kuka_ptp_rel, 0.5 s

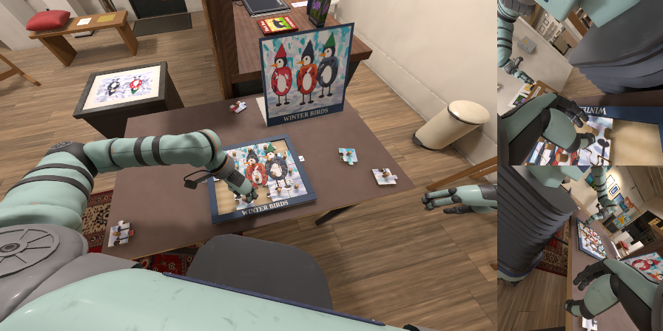R joints 64 116 -83 114 162 -62 -78, 330 -423 112, 0 0 -100, 17 99 0, 26, tips 13 20 104, 20 59 106, 6 59 105. L joints 50 56 -58 130 102 -70 -14, 302 58 51, 1 -2 -100, 29 96 -2, 19, tips 13 -22 104, 21 -54 106, 6 -54 105. Torso joints 220. Camera 143 -8 529, 48 13 -87, 18 -98 -4

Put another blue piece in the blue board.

R: GRIP(26.7)
L: PTP_REL {A1 6.12, A2 2.86, A3 2.52, A4 3.60, A5 6.80, A6 -1.67, A7 4.85}
L: GRIP(27.2)
L: SET_thumb({thumb_x 0.0, thumb_y -2.3, thumb_z 0.0})
L: SET_index({index_x -1.0, index_y 0.2, index_z -1.0})
